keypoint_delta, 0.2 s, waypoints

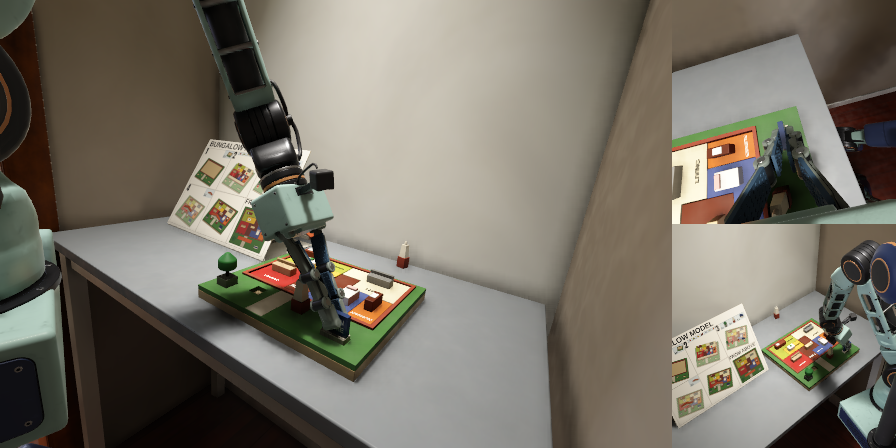R 17 223 385, 44 85 -29, -55 0 -83, 8. Base. Camera 283, 2 24 97, 100 -10 0

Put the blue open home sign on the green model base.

R500502500505500507496499492 B500500500
